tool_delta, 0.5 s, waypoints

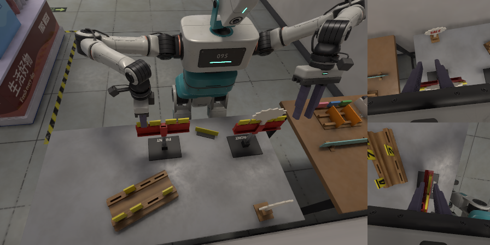R -126 646 432, -5 100 -1, -14 0 99, 24. L 442 501 385, 6 91 -42, -99 0 -14, 35. Base. Camera 1676, 5 83 56, 100 -6 0

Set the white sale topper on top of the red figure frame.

R546458472500498499549 L500500500 B500500500
